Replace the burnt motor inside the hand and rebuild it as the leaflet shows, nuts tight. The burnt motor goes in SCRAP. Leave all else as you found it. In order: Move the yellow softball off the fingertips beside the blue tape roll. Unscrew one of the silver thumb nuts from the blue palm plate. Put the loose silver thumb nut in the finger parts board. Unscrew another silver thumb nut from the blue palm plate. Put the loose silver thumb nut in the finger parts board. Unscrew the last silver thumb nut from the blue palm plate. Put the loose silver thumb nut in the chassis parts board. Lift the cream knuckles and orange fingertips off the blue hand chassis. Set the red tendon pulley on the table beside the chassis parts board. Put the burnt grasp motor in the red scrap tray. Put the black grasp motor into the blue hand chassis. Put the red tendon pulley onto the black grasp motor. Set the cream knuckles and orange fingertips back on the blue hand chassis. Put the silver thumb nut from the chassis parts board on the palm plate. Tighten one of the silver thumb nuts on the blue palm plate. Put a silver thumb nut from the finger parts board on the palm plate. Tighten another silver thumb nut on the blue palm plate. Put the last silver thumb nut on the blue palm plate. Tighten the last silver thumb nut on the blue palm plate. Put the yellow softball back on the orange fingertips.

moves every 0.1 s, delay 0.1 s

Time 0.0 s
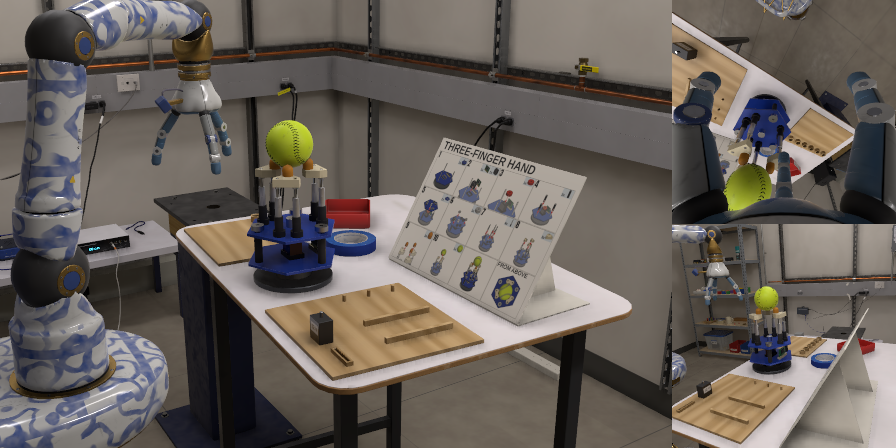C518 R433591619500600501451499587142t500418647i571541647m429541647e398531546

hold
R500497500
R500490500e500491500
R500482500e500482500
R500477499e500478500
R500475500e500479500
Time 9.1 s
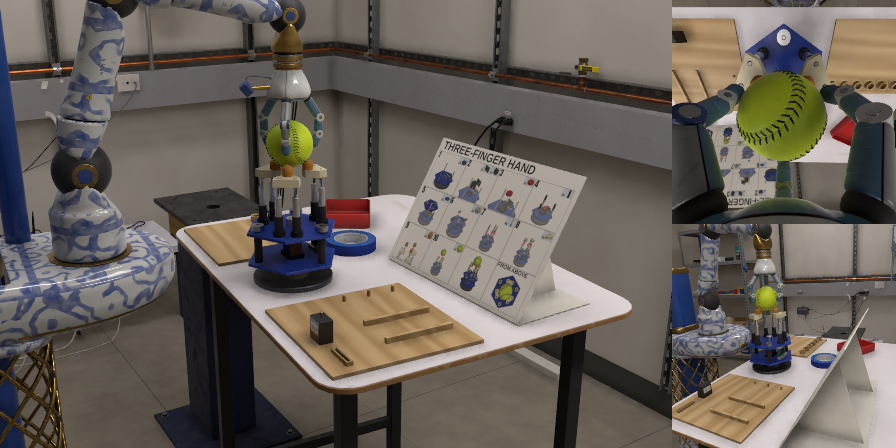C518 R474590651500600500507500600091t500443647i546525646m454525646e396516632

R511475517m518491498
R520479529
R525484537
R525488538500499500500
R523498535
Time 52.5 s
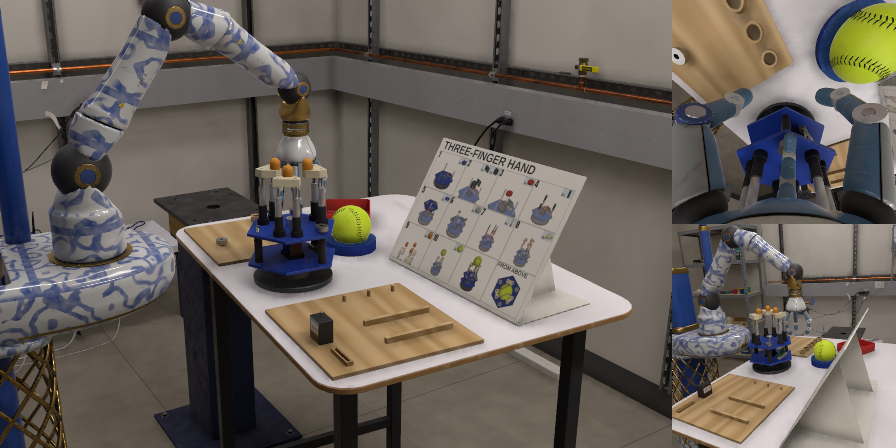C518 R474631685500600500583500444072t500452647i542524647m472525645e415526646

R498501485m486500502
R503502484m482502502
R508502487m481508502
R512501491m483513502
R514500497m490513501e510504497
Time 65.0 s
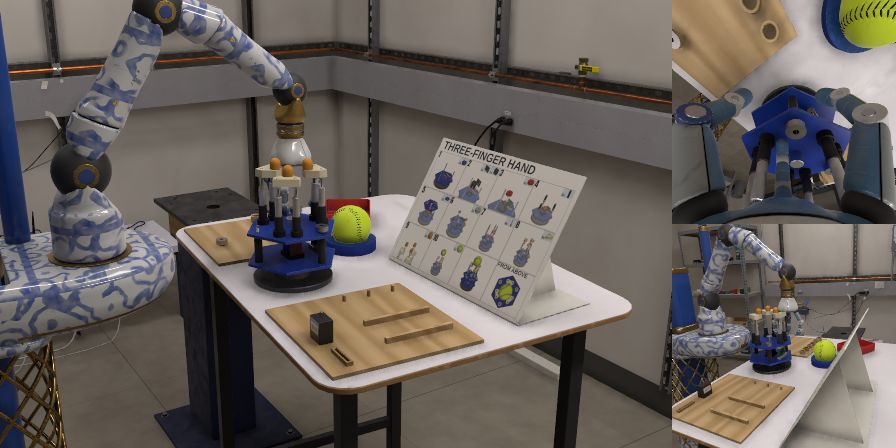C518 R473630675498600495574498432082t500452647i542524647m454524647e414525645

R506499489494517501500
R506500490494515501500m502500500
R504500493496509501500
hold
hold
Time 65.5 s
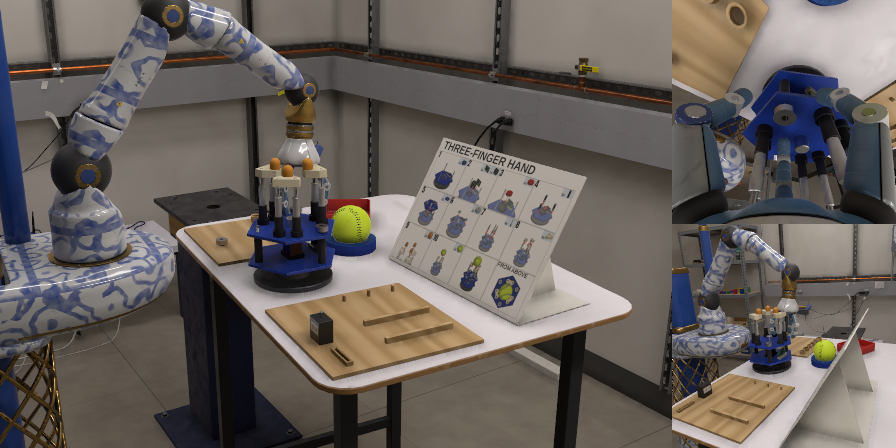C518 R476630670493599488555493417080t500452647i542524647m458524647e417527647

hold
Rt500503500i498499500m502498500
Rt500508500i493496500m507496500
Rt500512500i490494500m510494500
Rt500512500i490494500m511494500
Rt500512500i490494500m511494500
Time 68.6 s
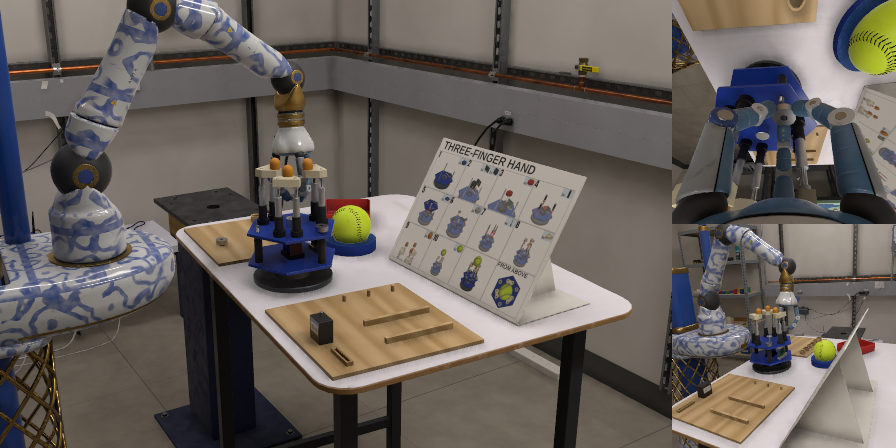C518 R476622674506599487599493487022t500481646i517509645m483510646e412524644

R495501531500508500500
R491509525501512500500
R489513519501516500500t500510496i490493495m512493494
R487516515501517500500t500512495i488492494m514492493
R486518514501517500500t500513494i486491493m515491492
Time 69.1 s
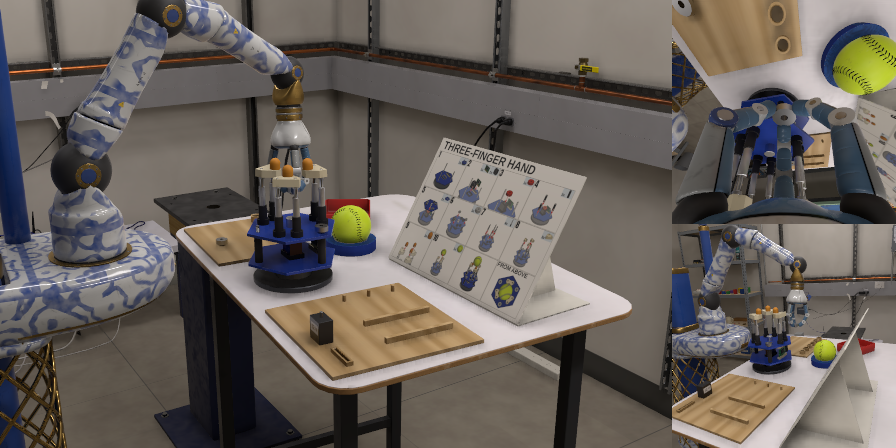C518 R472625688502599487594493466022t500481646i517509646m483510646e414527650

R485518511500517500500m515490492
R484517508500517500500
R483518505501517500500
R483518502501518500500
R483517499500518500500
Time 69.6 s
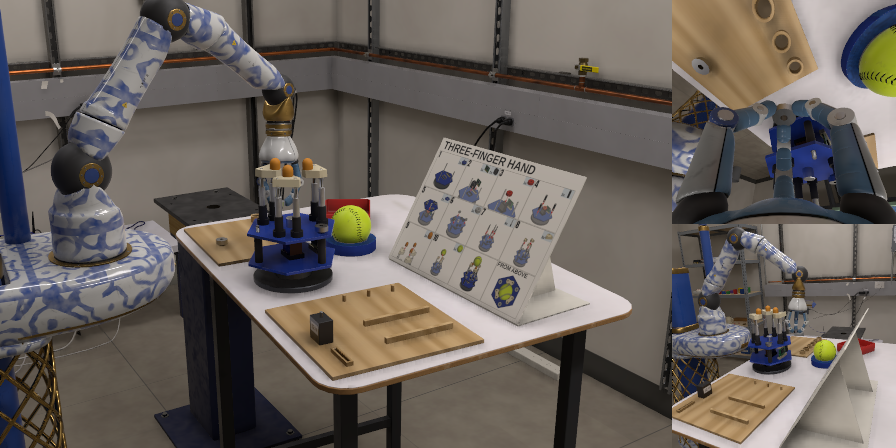C518 R463636693498599488577494437022t500481646i516509646m483510646e414529655

R482517496499517500500
R481518493499517500500
R481518492500517500500
R483518493500516500500
R486519493499514500500
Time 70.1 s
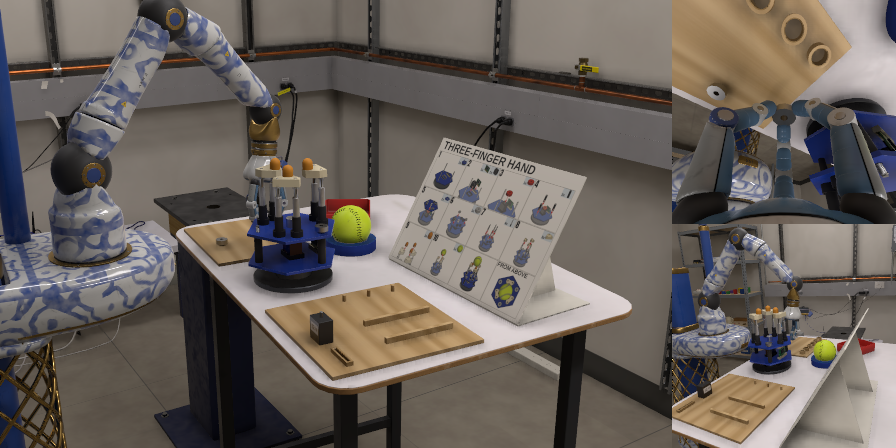C518 R452646691494599489552493415022t500481646i516509646m483510646e412529658

R491523496499508500500
R496526498t500509496i493494496m510494495
R498521499t500510495i492493495m511493494
R499513500t500511494i490492494m513492493
R500505500501500500500t500510495i491493495m511493494
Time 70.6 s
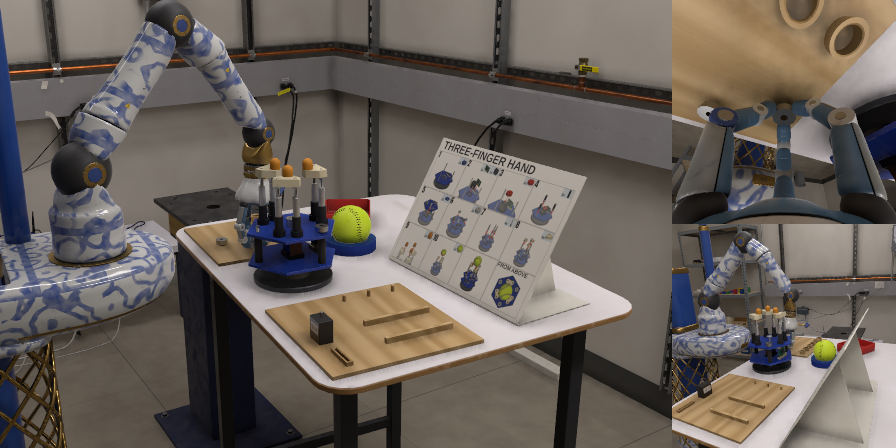C518 R449658689492599488543492410022t500481646i517509646m483510646e415534662

Rt500509496i491494496m510494495
hold
R500500500
Rt500507498i493495497m507495497
Rt500502499i498498499m502498499
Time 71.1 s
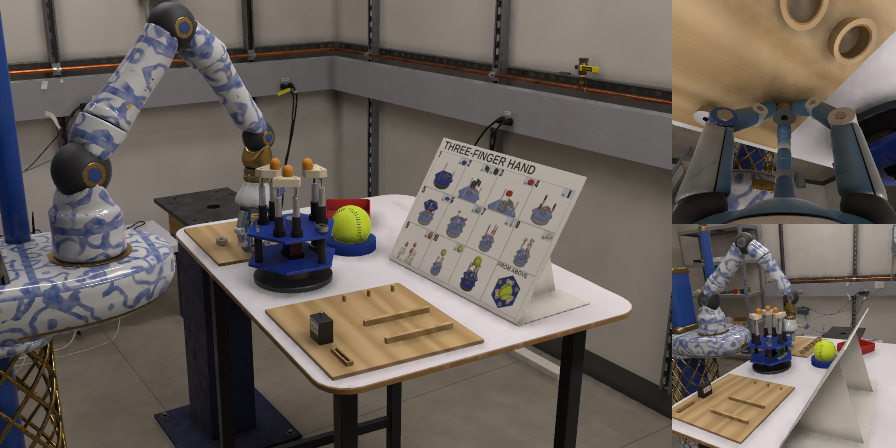C518 R449659689492599489543493410023t500481646i517509646m483510646e416534662

Rt500499500i501500500m499500500
Ri501501500m499501500
Rt500499500i502501500m499501500
Rt500498500i502501500m498501500
Rt500494500i505503500m495503500
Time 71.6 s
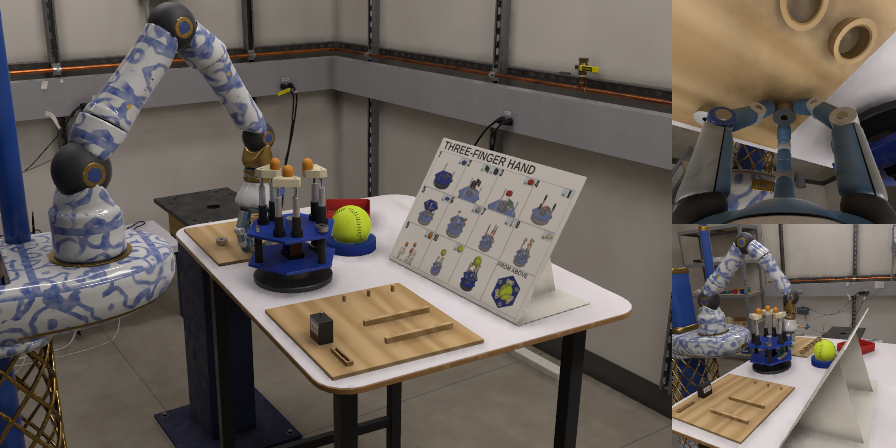C518 R449659689492599489543493410027t500479646i519510646m481511646e416534662

Rt500492500i506504500m494503500
hold
hold
hold
Ri501501500
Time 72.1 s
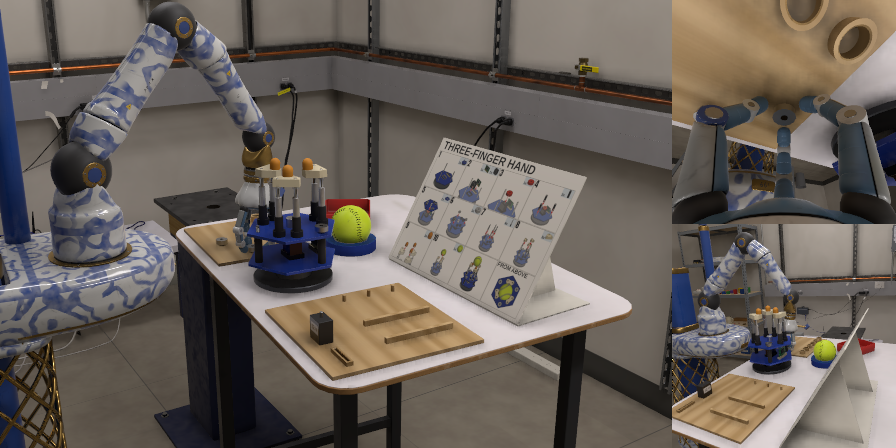C518 R449659689492599489543493410042t500471646i526514646m475515646e416534662

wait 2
R501480499500502500500
R502459498500504500500
R503450495500509499500t500499500
R505448494500514499500
R507447493500516499500
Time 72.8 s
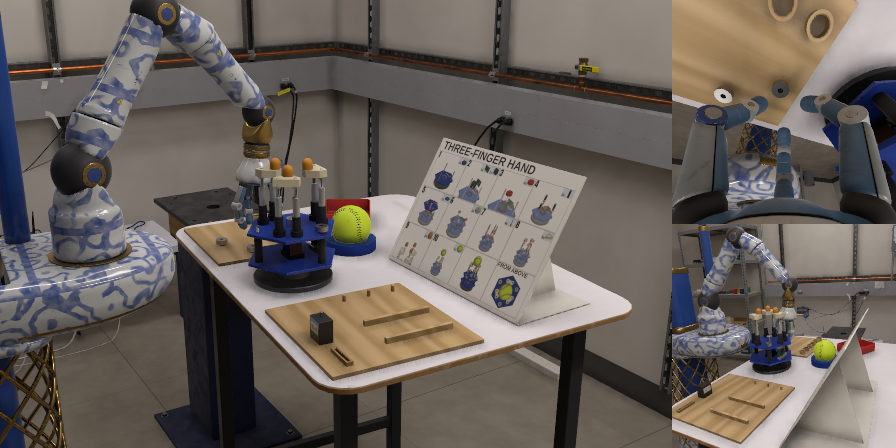C518 R451638687492599491531493405043t500470646i526515646m475515646e407525653

R507446493500516499500
R506446493499516499500
R506447493499516499500
R507447492500516499500
R508448491500516499500
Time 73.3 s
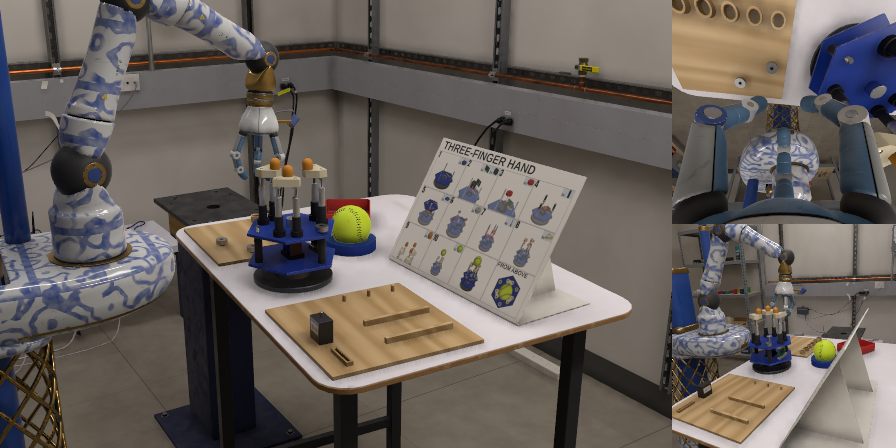C518 R454609683493600494500494400043t500470646i526515646m475515646e397518643

R511455488500516500500
R516463484500516500500
R522473477499516500500
R527482470499516500500
R532492465500516499500
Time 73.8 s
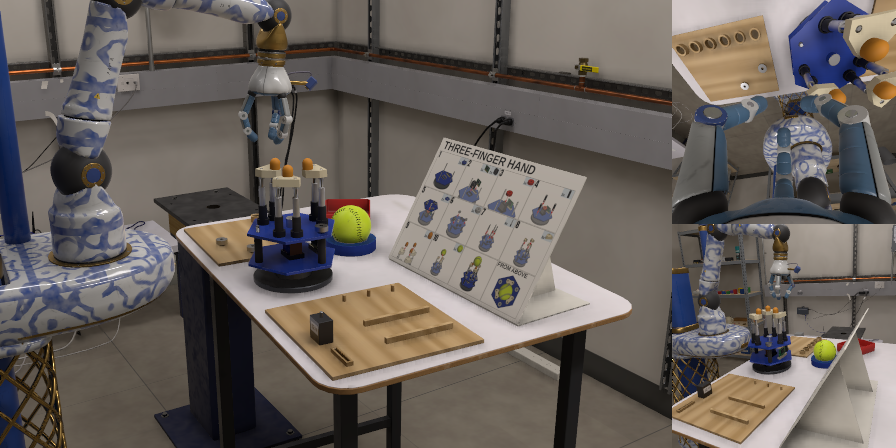C518 R464590672492600497470494405043t500470646i526515646m475515646e397517639

R535498461500516499500
R536500460500516499500
R536500460500515500500
R536500460500515500500
R536502461500516499500
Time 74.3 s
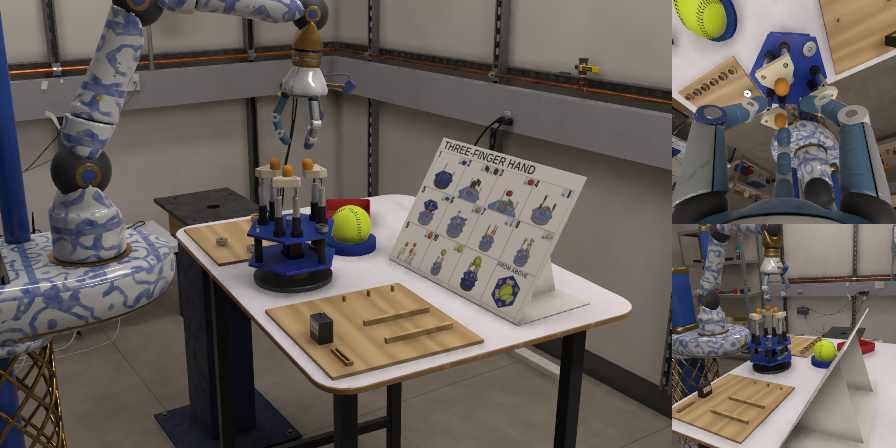C518 R484590650492600500443495418043t500470646i526515646m475515646e409521639

R532507465500516499500e526512493
R527513470500516499500
R520523477500516499500
R513534485500515499500
R507543493500515500500
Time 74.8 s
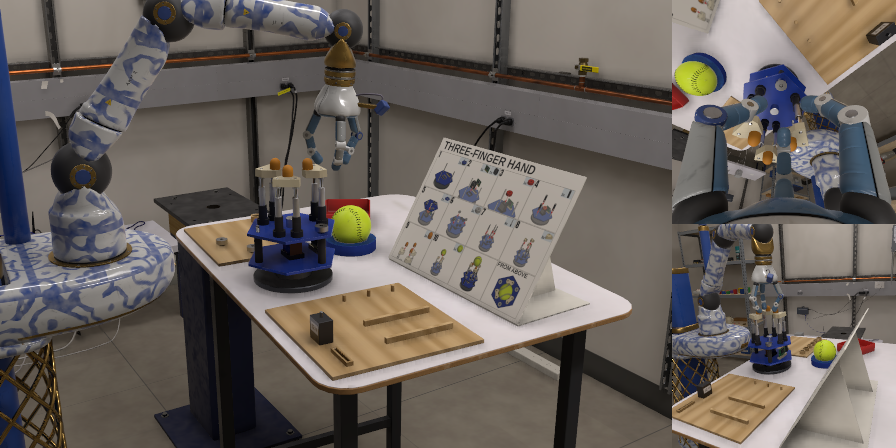C518 R497600635492600503421496439043t500470646i526515646m475515646e421528636

R501548498500515500500
R495544503500513500500
R489535507500509499500
R482525512500505499500
R478514515
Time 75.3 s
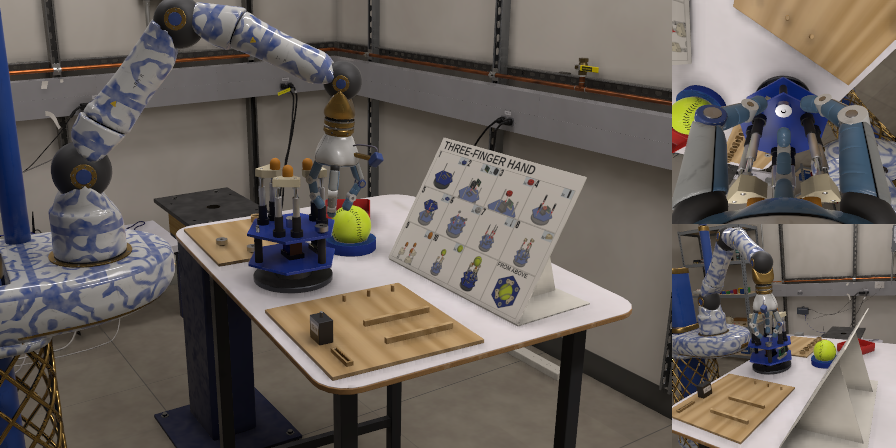C518 R493622638492600505410495457043t500470646i526515646m475515646e423529639

R485506510
hold
hold
R500499500
hold
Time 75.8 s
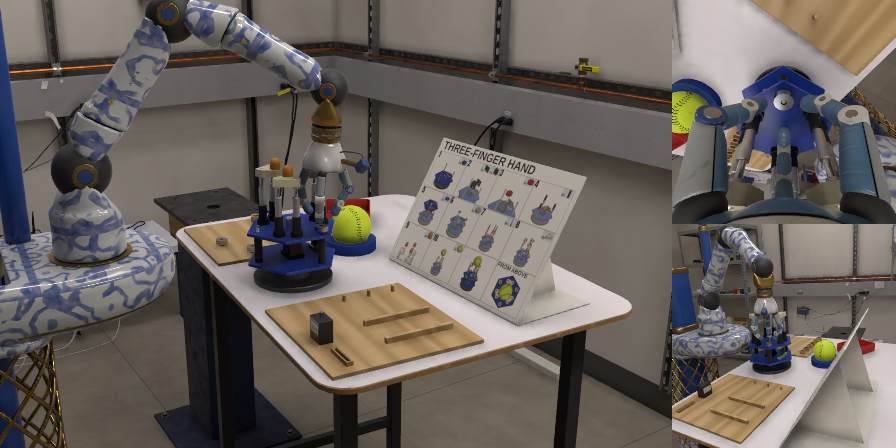C518 R490624640493600505410496457043t500470646i526515646m475515646e420528640

hold
R501505499501507501500
R501509499502514502500
R501511499502516503500
R501511499502516502500
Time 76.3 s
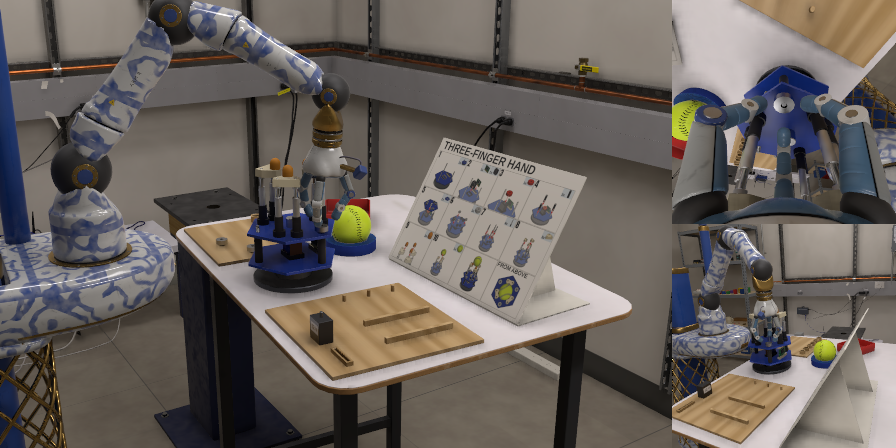C518 R490627640491599508404494473043t500470646i526515646m475515646e422529640

R500511500502516501500
R499510500501515500500
R499506500500509500500
hold
hold
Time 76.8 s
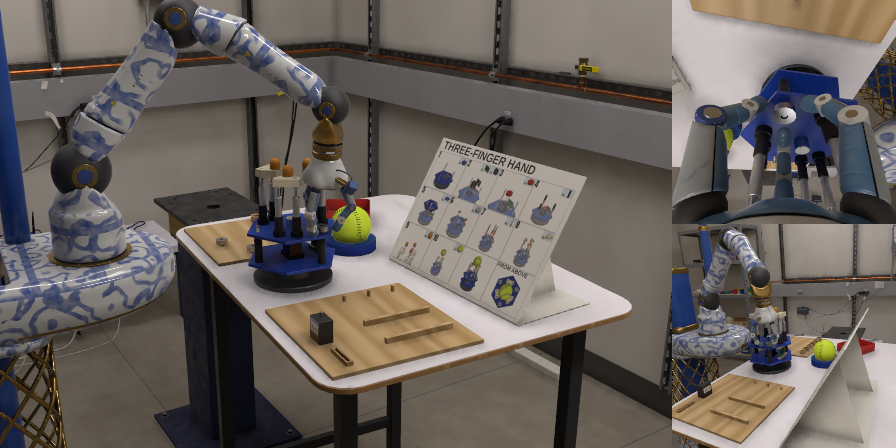C518 R490631640492599512400493493043t500470646i526515646m475515646e424530641

R500499499500500500500t500502500i498499500m502499500
Rt500507500i494496500m507496500
Rt500511500i490495500m510494500
Rt500511500i490495500m510494500
Rt500501500i498499499m503499499
R500500500t500506497i491495496m510495495
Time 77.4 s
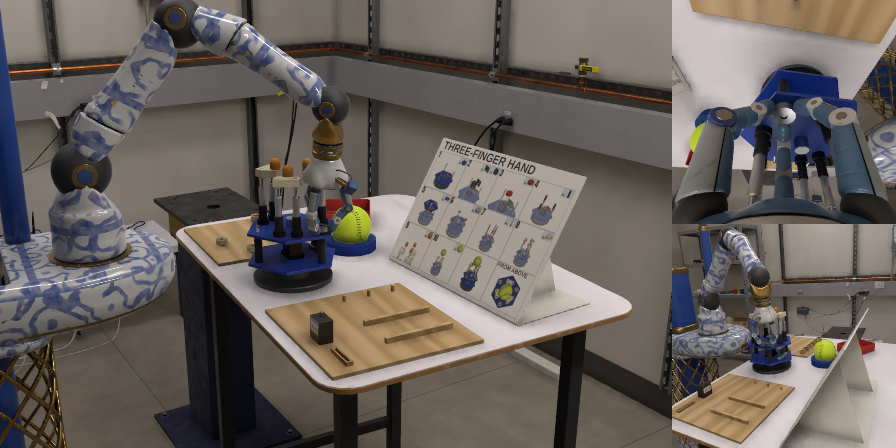C518 R490631640492599512400493493025t500479647i518511646m482510647e424530641

Rt500511494i485491491m516491490
Rt500513494i484491491m517490490
R500499500500499500500
R501499500500492500500
R501499500500485500500i485492492
R501499500500482500500t500511495
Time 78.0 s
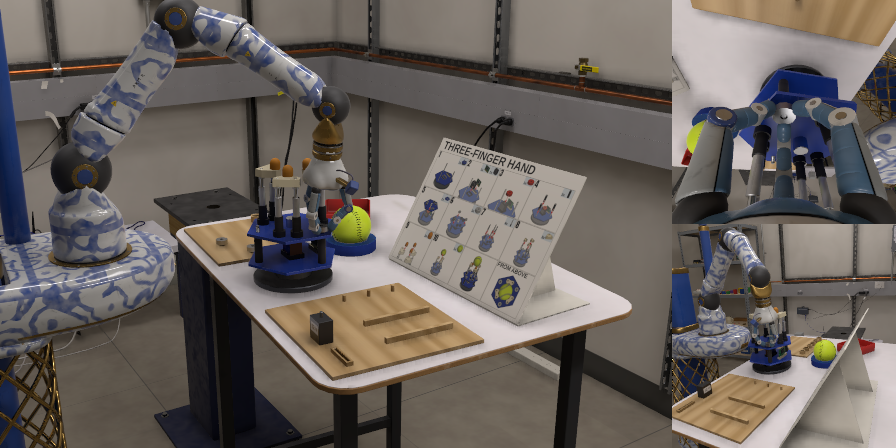C518 R490631640491599511401493485022t500481645i516510645m483509646e424531640

R500499500500481500500t500513494i484489490m519490489
R500499500500480500500t500514493i482487489m521488487
R501499500500481500500t500516492i481487488m523488486
R501499500501481500500
R500499500501482500500i480486487m524488485
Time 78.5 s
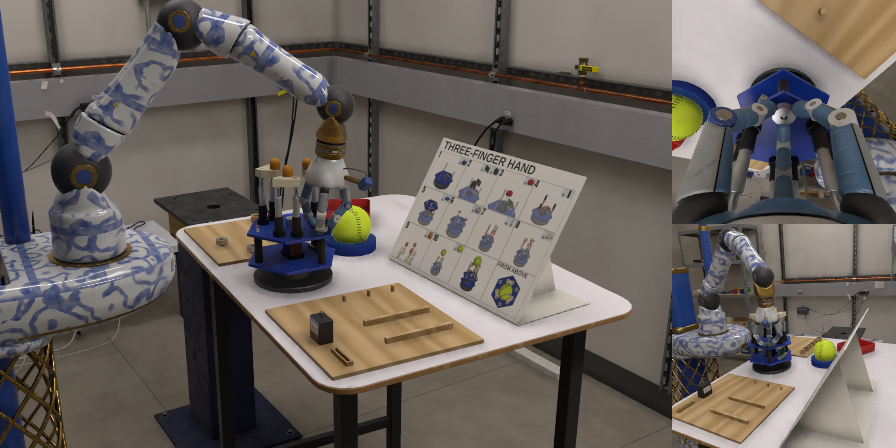C518 R490631640488599507414493450021t500481645i516510645m483509646e426531640

R500499500500489500500
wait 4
Rt500509496i490493495m512493494
Rt500501500i499500500m501500500
Rt500499500i501500500m499500500
Rt500498500i501500500m499501500
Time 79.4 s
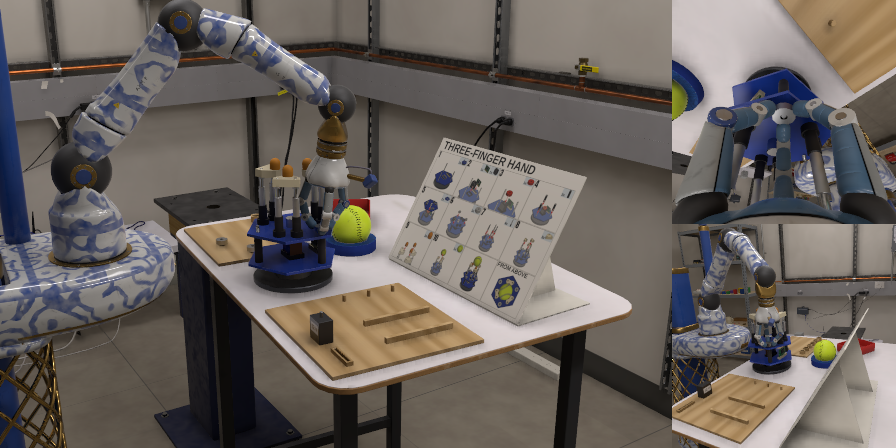C518 R490631640487599505421493439025t500479646i517511646m481510646e426531640

Rt500498499i502500499m499501499
Rt500498499i502501499m498501499
Rt500491500i508505500m492505500
Rt500485501i513507501m487508500
Rt500481502i517509502m484510501
Rt500482501i517509501m484510501
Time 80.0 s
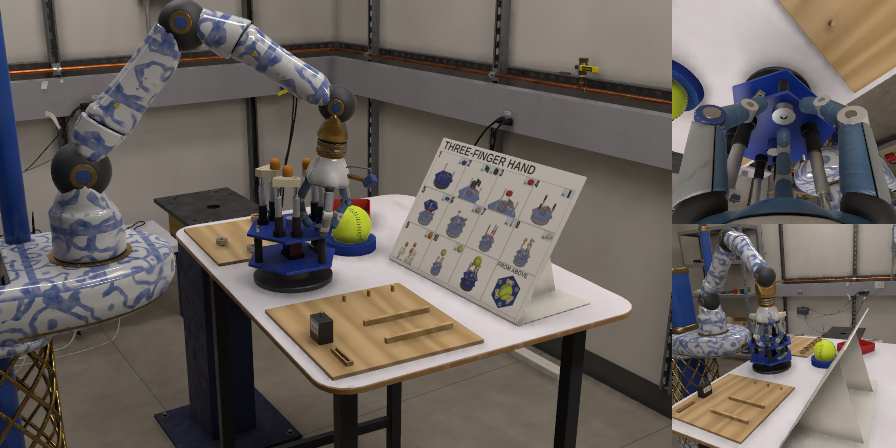C518 R490631640487599505421493439053t500464646i529517646m470517646e426531640

hold
Ri507504500
hold
Rt500499500
R502500499499503498500
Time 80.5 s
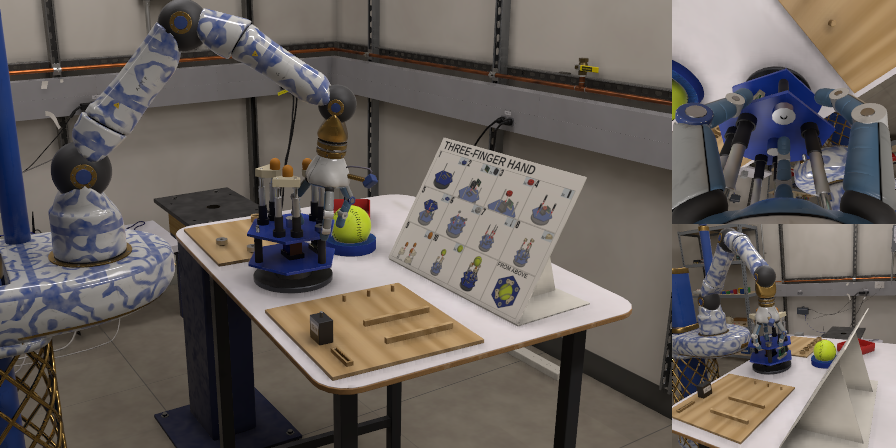C518 R490631640487599505421493439078t500453647i541524647m459524647e426532640

R506500496497509495500
R508500494496512493500
R508500494496513492500
R508499490497510493500
R506500484498505497500
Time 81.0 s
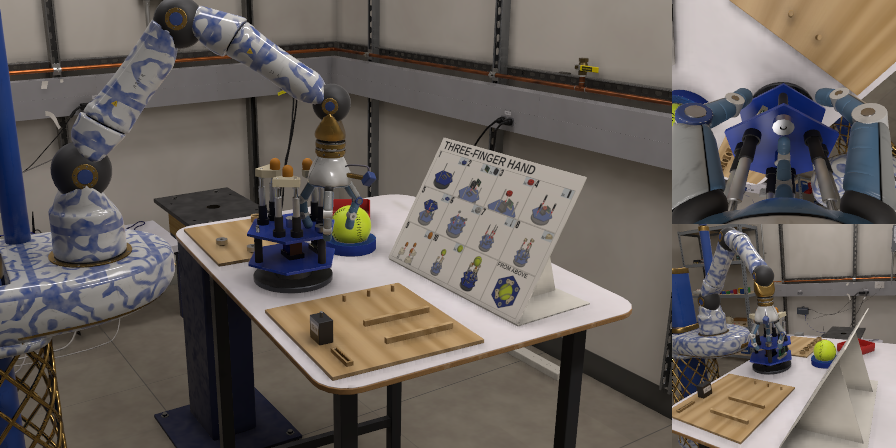C518 R494631636499600501410500456079t500452647i541524647m459524647e423530641

R506500481
R509500484
R513500490
R515500495m503496499
R515500501m503494499
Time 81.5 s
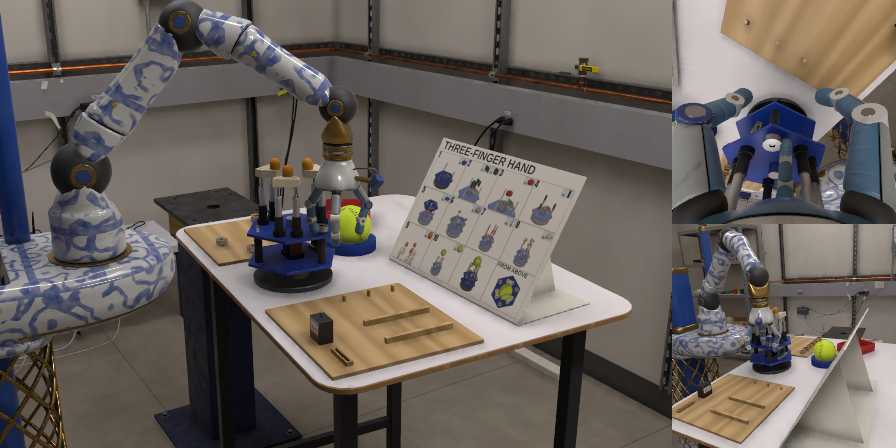C518 R499631629499600500410499457081t500452647i541524647m458529647e427533639

R514500506
R511500511m500494500
R507500515m497495501
R501501516m495495501
R495501515m493497501
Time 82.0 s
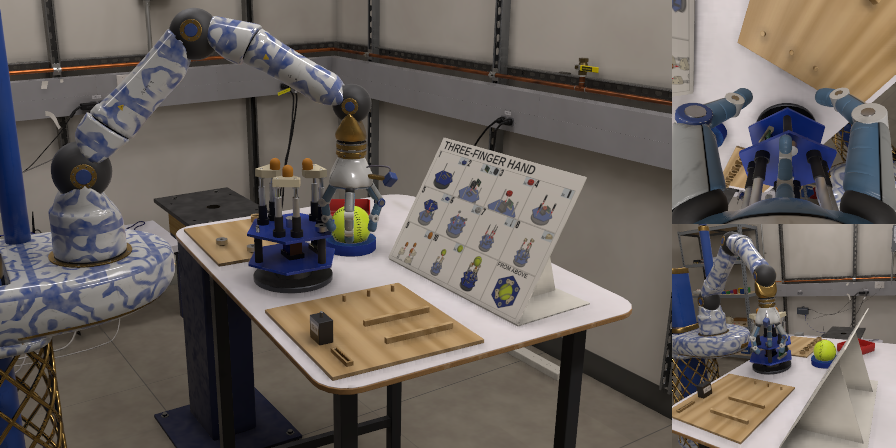C518 R504631634499600500410499457075t500452647i541524647m464521646e430536641

R490501512m492499501
R487500506m494502500
R487499501m498503500
R487499496m499503500
R489500491
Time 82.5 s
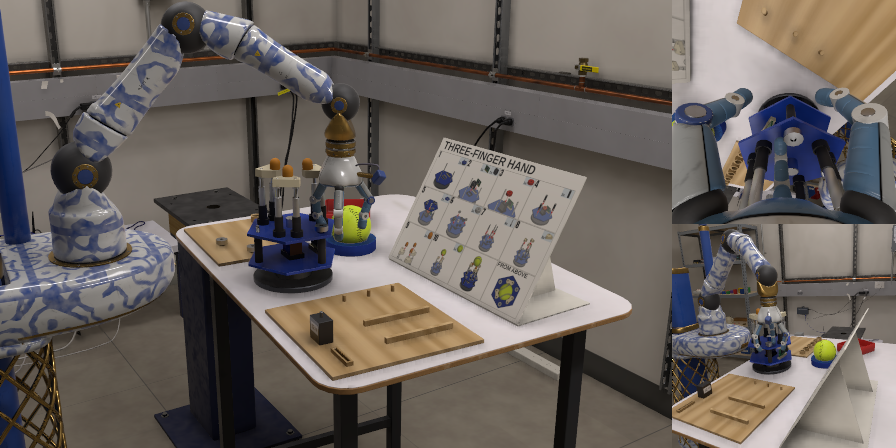C518 R498631637500600500410500457080t500452647i541524647m454520647e425532642

R493500487m502503500
R498500485
R504499485m508502500e504500491
R510499488m511501500
R514500492m514499500
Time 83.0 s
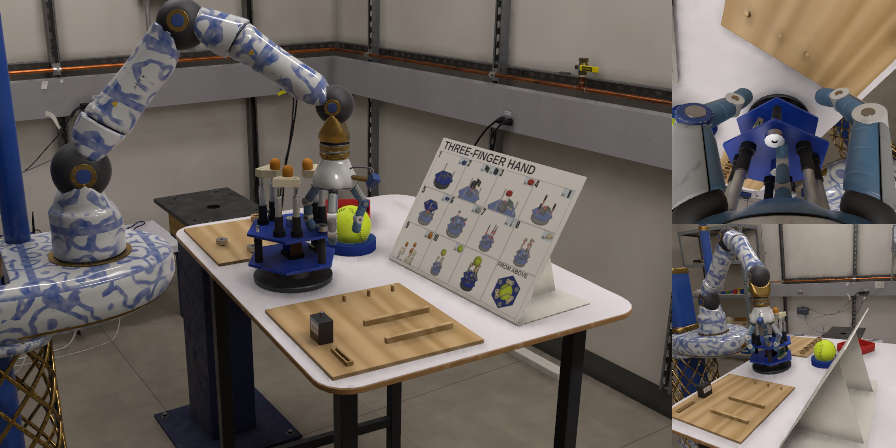C518 R497631630500600500410500457086t500452647i541524647m451530646e426531639

R515500499m514494499
R514500505m512493499
R510500510m508493499
R506500513m502495500
R502500514m497496501
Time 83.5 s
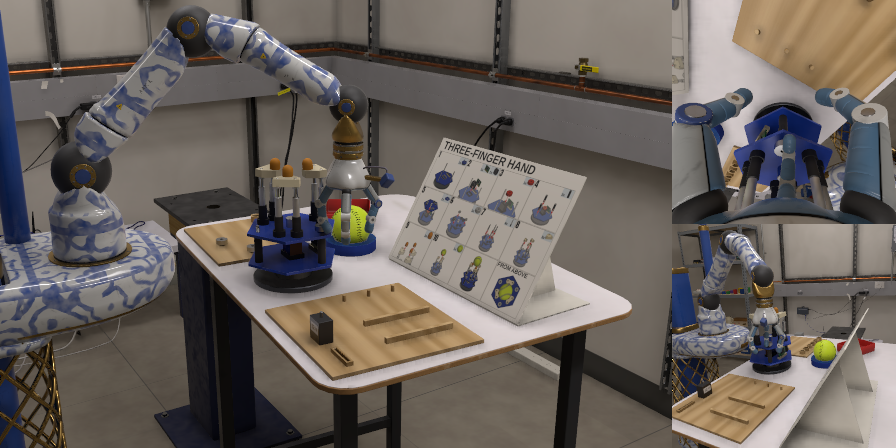C518 R503631632499600500410499457073t500452647i541524647m471526645e430535640

R496501514m492497502
R491501512m488499502
R487501508m483502503
R485502503m479505503
R485502497m479512503
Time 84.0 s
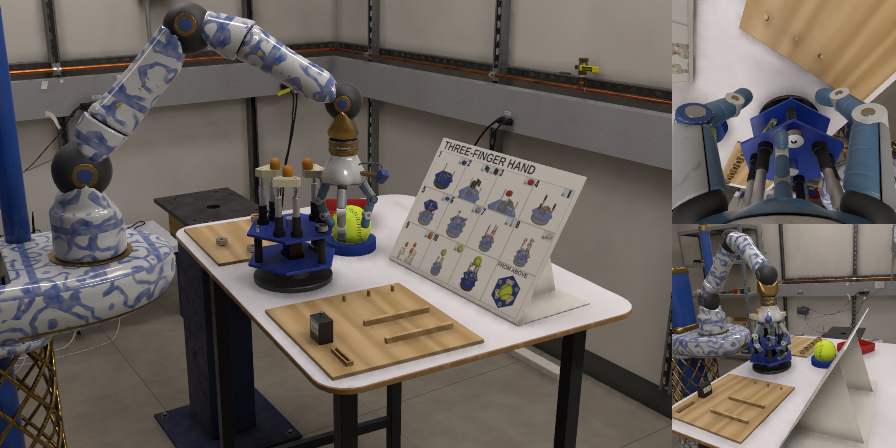C518 R499630637500600500410500457072t500452647i541524647m465512645e426532641

R488501492m482512502
R493500488m491510500
R500500487m500506500
R505500488m508502500
R509500490m510498500
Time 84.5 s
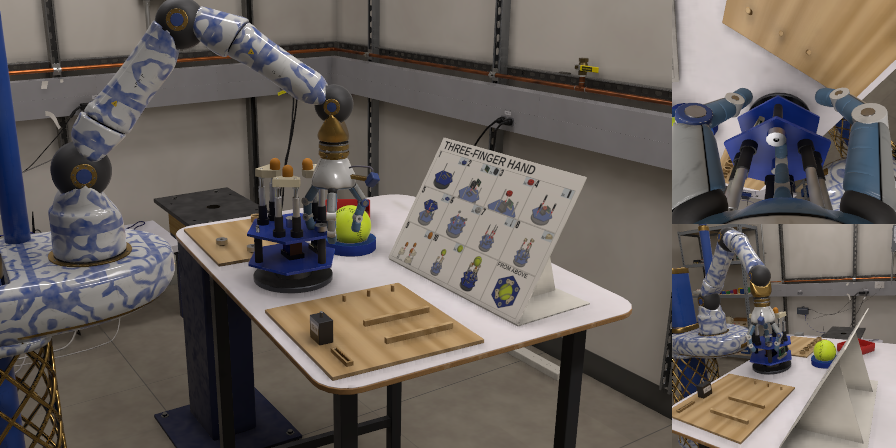C518 R497631631500600500410500457087t500452647i541524647m448528647e425531639

R512499493m512496500
R514500498m513492499
R515500504m513489499
R512500509m510490499
R507500513m504491500
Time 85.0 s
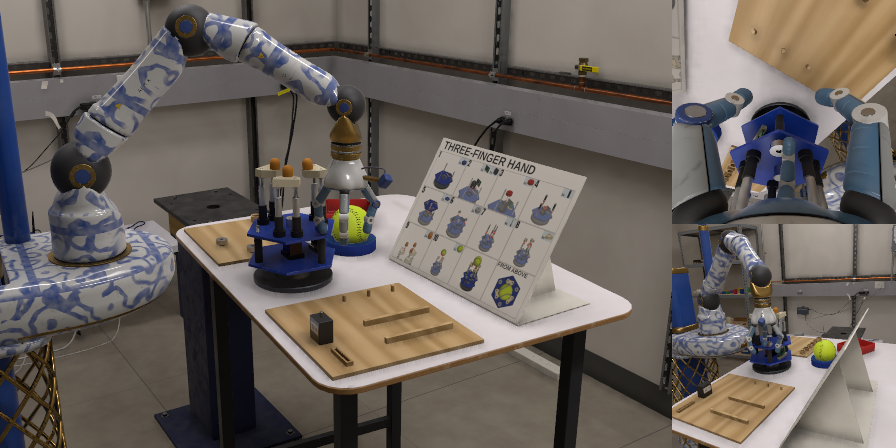C518 R503631631499600500410499457075t500452647i541524647m467526645e430535639

R501500515m498494500
R495501514m494496501
R490501511m490498501
R487501507m487502502
R486501502m486507502
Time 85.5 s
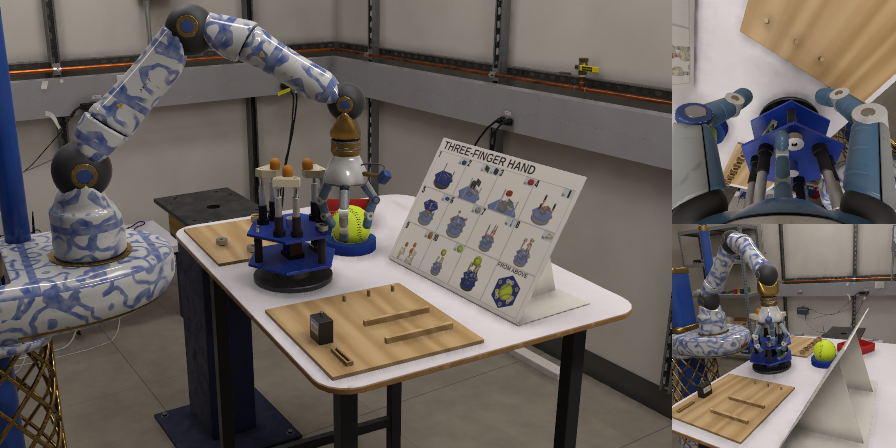C518 R501631637500600500410500457072t500452647i541524647m466513645e427533642

R486500497m486508502
R489500492m492511501
R493500488m497509500
R499499487m501507500
R505499487m503503500
